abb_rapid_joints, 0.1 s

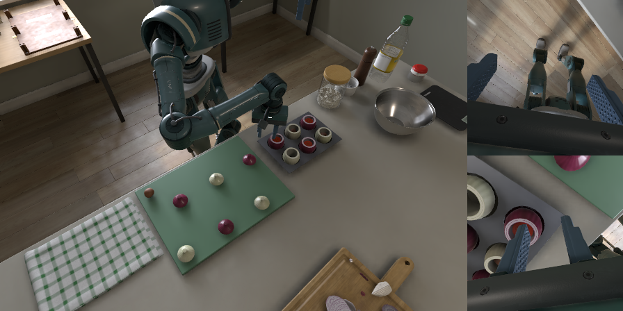R joints 60 57 -61 115 -104 99 -52, 407 -254 995, 0 0 -100, -96 -27 0, 39. L joints 126 43 -96 108 120 -99 66, 380 163 1230, 0 0 -100, 0 -100 0, 110. Torso joints 469. Base. Camera 556 -894 1748, -23 54 -81, 92 39 0
T_ROB_R: MoveAbsJ [59.6,56.9,-61.1,115.3,-103.6,99.4,-52.3], vmax, fine, tool0;
T_ROB_R: g_MoveTo 38.9;
T_ROB_L: MoveAbsJ [125.5,43.1,-96.2,108.5,120.4,-99.0,66.4], vmax, fine, tool0;
T_ROB_L: g_MoveTo 110.0;
Set_torso [468.8];
Set_base [0.0,0.0,0.0];

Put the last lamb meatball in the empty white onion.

T_ROB_R: MoveAbsJ [55.8,68.6,-59.1,121.6,-100.4,95.4,-57.8], vmax, fine, tool0;
Set_base [0.1,0.2,0.0];
